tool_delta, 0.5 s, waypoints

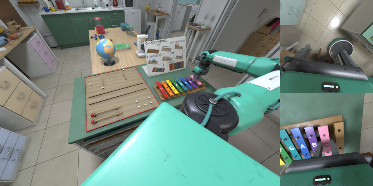R 461 520 614, 0 100 -1, 95 0 31, 27. L -590 262 -132, 0 100 0, 69 0 72, 110. Base. Head -46 48. Camera 581, 0 75 67, 100 0 0

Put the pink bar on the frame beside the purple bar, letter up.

R500501511500500500490 L500499500500500500500 B500500501 E503500
